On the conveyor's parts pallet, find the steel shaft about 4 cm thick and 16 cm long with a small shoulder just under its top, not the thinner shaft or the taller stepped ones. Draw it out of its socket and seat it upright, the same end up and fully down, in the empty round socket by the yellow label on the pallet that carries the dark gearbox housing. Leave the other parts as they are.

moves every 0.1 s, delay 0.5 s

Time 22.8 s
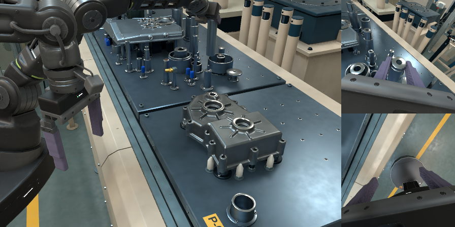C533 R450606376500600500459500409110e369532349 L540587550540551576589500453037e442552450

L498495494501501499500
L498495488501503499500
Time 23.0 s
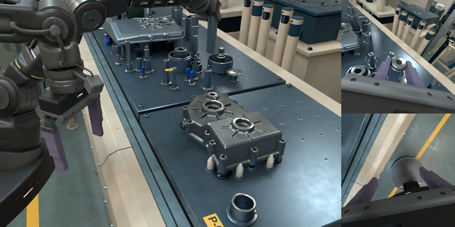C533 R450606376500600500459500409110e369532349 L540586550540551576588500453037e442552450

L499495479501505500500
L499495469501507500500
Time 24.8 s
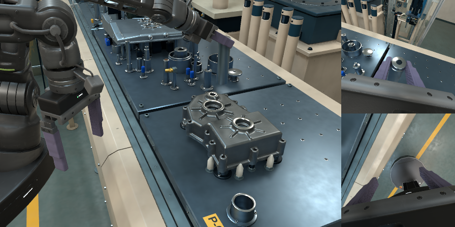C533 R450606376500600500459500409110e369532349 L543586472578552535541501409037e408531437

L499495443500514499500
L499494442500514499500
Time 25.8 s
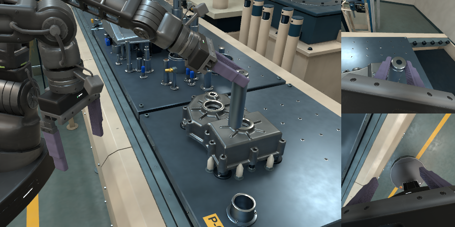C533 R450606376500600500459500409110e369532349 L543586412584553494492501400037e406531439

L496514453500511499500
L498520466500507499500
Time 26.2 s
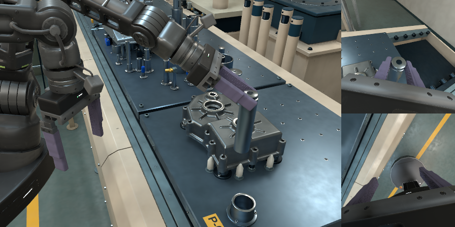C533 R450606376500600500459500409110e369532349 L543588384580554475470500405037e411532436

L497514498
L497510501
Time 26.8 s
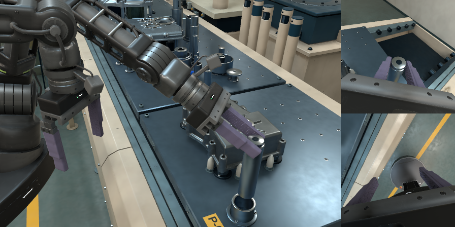C533 R450606376500600500459500409110e369532349 L542602371578554468461501408037e417535426

hold
L498499499
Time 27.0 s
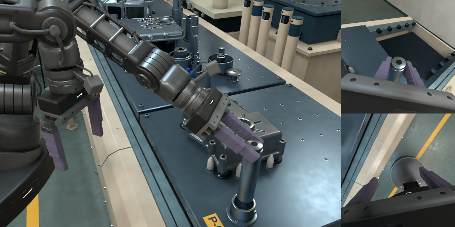C533 R450606376500600500459500409110e369532349 L543605371578554468461501408037e418535425

L498503498499501499500
L497508499
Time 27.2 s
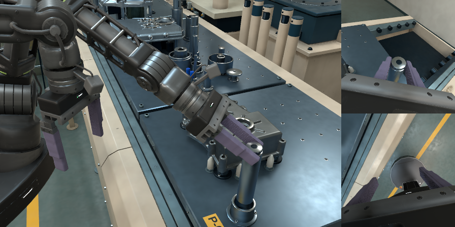C533 R450606376500600500459500409110e369532349 L543605371578554468462501408037e418535425

L497511500
L497512499
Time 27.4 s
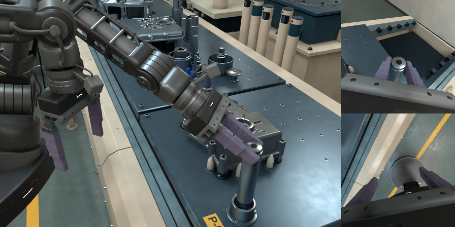C533 R450606376500600500459500409110e369532349 L543605371578554468462501408037e418535425

L497512500
L497511501
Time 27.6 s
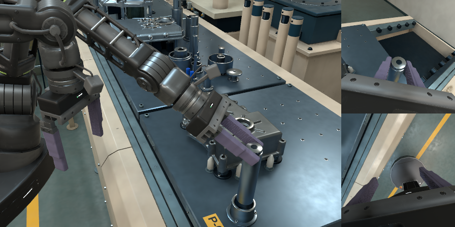C533 R450606376500600500459500409110e369532349 L543607370578554467461500408037e418536424

L498509501
L498506500
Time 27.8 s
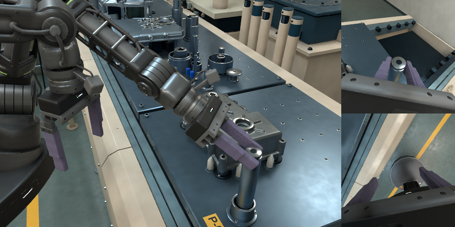C533 R450606376500600500459500409110e369532349 L543611370578553467461500408037e419536423

L497504500
L497501500
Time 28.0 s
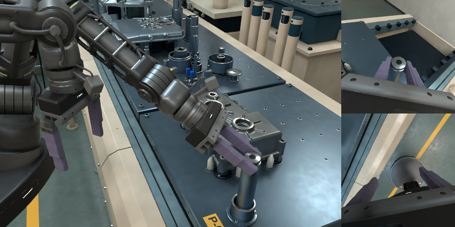C533 R450606376500600500459500409110e369532349 L543614370578553467461500408037e420537421

L497501500
L497501500
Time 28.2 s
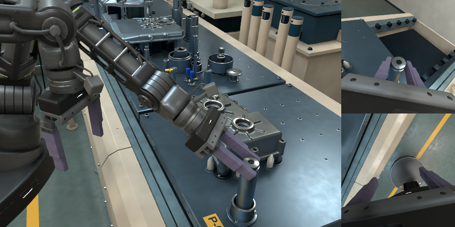C533 R450606376500600500459500409110e369532349 L543618370578554467461500408037e421538419

hold
hold
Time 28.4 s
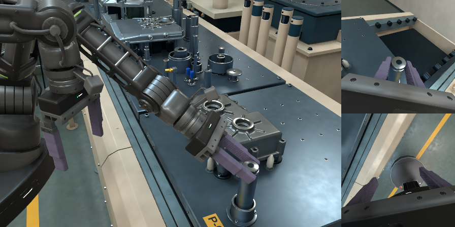C533 R450606376500600500459500409110e369532349 L543619370578554467461500408037e421538418

L498497500500500499500
hold
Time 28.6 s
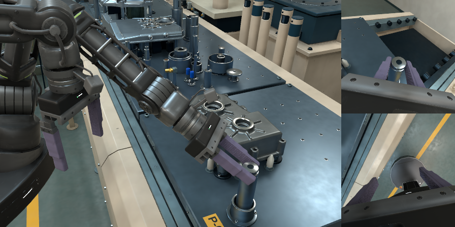C533 R450606376500600500459500409110e369532349 L543619370578553467461500408037e421538418

hold
hold
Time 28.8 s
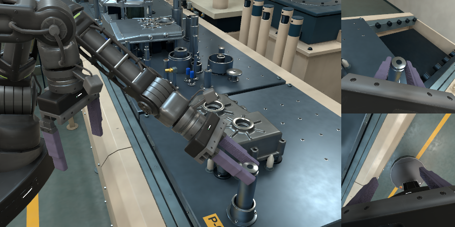C533 R450606376500600500459500409110e369532349 L542619370578553467461500408037e421539417

L498496500
hold
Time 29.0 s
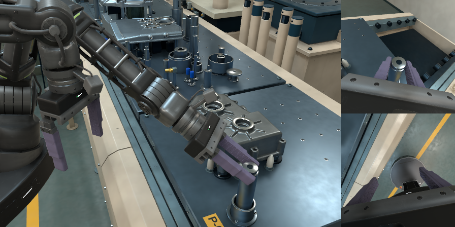C533 R450606376500600500459500409110e369532349 L542619370578553467461500408037e421539417

hold
hold
L497496500
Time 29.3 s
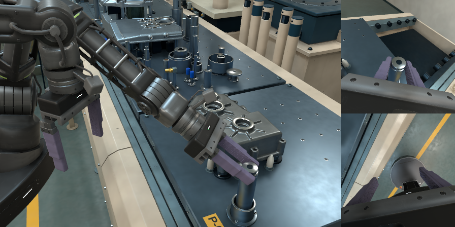C533 R450606376500600500459500409110e369532349 L542619370578553467461500408037e421539417

hold
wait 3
L499499500500500500533
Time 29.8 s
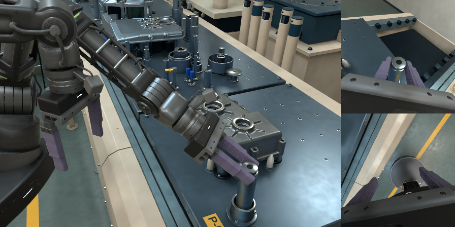C533 R450606376500600500459500409110e369532349 L542619370578553467461501408037e420538417

hold
hold
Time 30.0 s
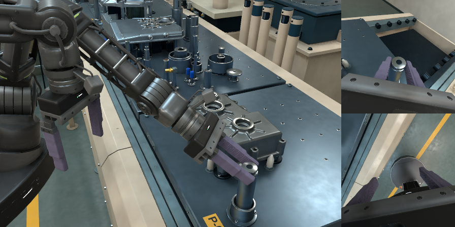C533 R450606376500600500459500409110e369532349 L542619370578553467461501408037e420538417

hold
hold
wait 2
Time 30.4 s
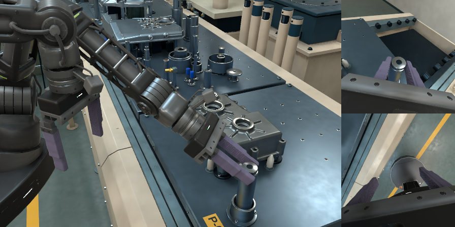C533 R450606376500600500459500409110e369532349 L542619370578553467461500408037e421539417

hold
L496498501500500501500
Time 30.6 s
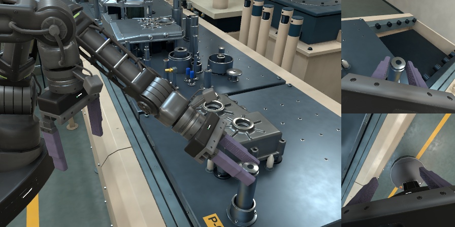C533 R450606376500600500459500409110e369532349 L542618370578552467461500408053e421538417

L491497503
L485492506
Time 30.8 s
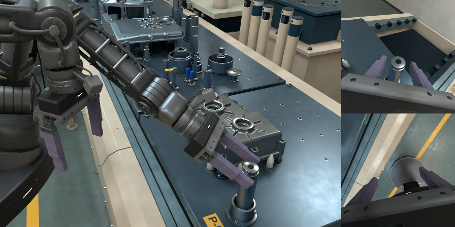C533 R450606376500600500459500409110e370532349 L542619370578553467461501408070e421539417

L478485509
L472478512
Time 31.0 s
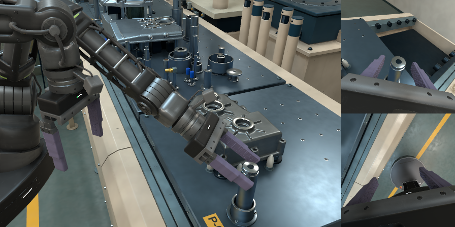C533 R450606376500600500459500409110e370532349 L542619370578553467461501408070e421539417

L466473514
L464473514
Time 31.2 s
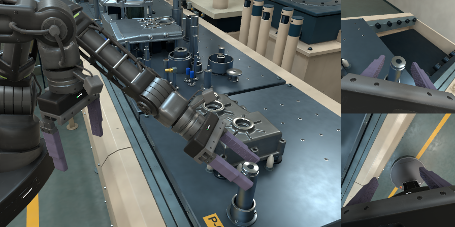C533 R450606376500600500459500409110e370532349 L541618371578553467461500408070e420538418

L466475513
L470478512
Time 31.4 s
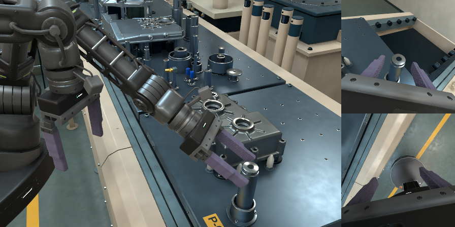C533 R450606376500600500459500409110e370532349 L538617372578553467461500408070e415535421

L477483510
L484487507
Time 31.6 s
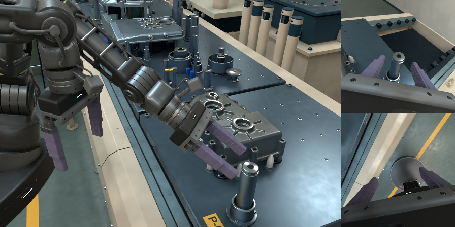C533 R450606376500600500459500409110e370532349 L531611375578553467461500408070e407532426

L491493504500499500500
hold
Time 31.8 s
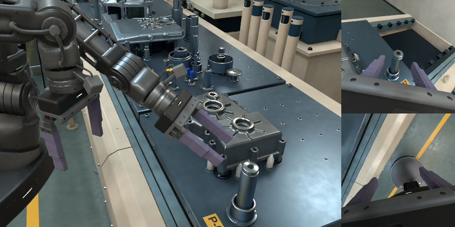C533 R450606376500600500459500409110e370532349 L523605378578553466460500408070e399530431

hold
L499498500
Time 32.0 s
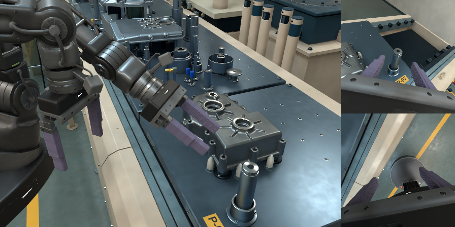C533 R450606376500600500459500409110e370532349 L516600381578553466460500408070e393529435

hold
hold
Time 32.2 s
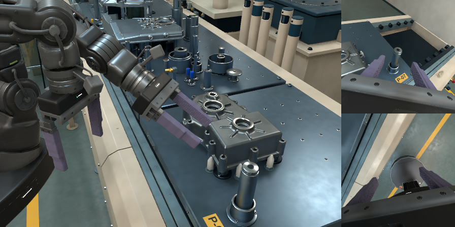C533 R450606376500600500459500409110e370532349 L514599382578553466460500408070e390529436

hold
hold
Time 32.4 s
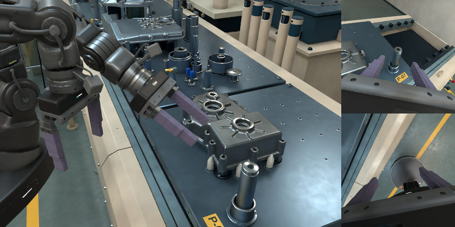C533 R450606376500600500459500409110e370532349 L514599382578553467461500408070e390529436

hold
hold
